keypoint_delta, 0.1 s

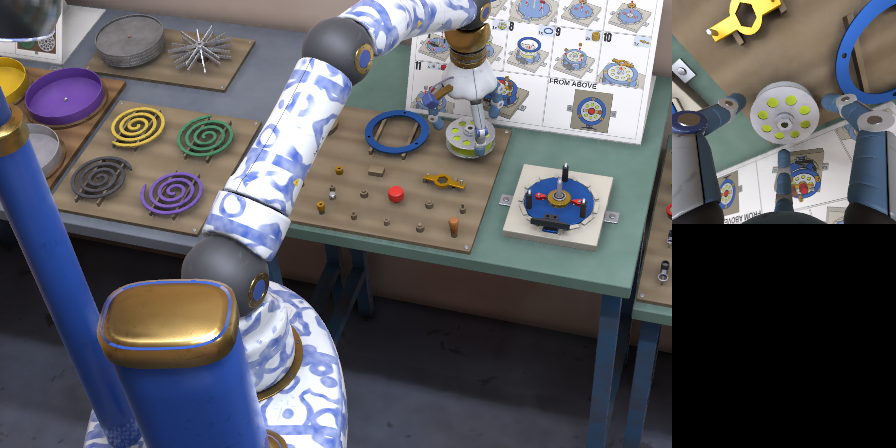R 101 1273 1456, 1 100 1, -19 0 98, 95, tips 0 -56 146, 48 28 146, -48 28 147. Base. Camera 1317, -7 71 70, 99 10 0

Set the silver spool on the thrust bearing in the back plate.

R500511501499501505500501496t500503500i497498500m502499500 B500500500
